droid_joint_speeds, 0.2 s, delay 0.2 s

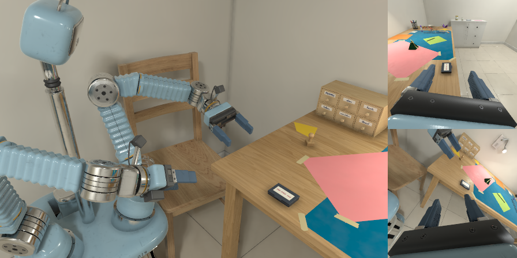R joints -46 11 -8 99 45 50 59, 385 147 155, 1 88 -48, 70 33 63, 57. L joints 65 -39 -2 127 69 65 70, 316 422 147, 96 -4 -29, -9 -98 -16, 80. Torso joints 248. Camera 855 -192 656, -67 54 -52, 63 78 0

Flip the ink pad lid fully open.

[-0.34, 0.48, -0.05, -0.40, -0.54, -0.35, 0.11, 0.39, 0.06, 0.26, 0.46, -0.06, 0.07, -0.55, 0.15, 0.15, 0.000]
